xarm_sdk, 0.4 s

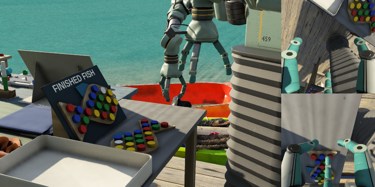R 197 -435 110, 0 0 -100, -3 100 0, 59, tips 0 -37 147, 32 18 147, -33 19 147. L 453 -7 340, 0 0 -100, 0 -100 0, 142, tips 0 82 147, 71 -41 147, -71 -41 147. Base. Camera 1198 739 601, -56 -78 -30, -81 58 -1
right.set_servo_cartesian([197.4, -435.3, 110.2, -180.0, -0.2, -178.4])
right.set_gripper_position(353)
right.move_thumb(0.0, -37.5, 146.7)
right.move_index(32.1, 18.5, 146.6)
right.move_middle(-32.9, 18.8, 146.8)
left.set_servo_cartesian([452.5, -7.1, 340.1, -179.9, 0.1, 0.0])
left.set_gripper_position(850)
left.move_thumb(0.0, 82.0, 146.6)
left.move_index(71.1, -41.0, 146.5)
left.move_middle(-71.1, -41.1, 146.5)
base.move(0.0, 0.0, 0.0)

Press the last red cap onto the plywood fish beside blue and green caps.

finish()
